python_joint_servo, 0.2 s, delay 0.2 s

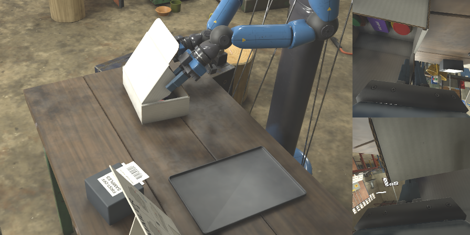R joints -43 -11 79 -98 -43 112, 481 -51 111, 98 -1 -19, 2 100 2, 2. L joints -11 -19 109 -14 -43 20, 476 174 132, 76 1 -65, -4 100 -2, 13. Torso joints 804. Base. Camera 826 1276 904, -25 -75 -62, -95 30 3
right.servo_j([-0.743, -0.195, 1.386, -1.704, -0.747, 1.951])
right.gripper.move(0.002)
left.servo_j([-0.196, -0.337, 1.911, -0.241, -0.743, 0.348])
left.gripper.move(0.013)
torso.move(0.804)
base.move(0.000, 0.000, 0.000)

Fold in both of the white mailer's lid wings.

right.servo_j([-0.749, -0.194, 1.386, -1.700, -0.757, 1.944])
right.gripper.move(0.000)
left.servo_j([-0.223, -0.413, 2.014, -0.261, -0.776, 0.373])
left.gripper.move(0.024)
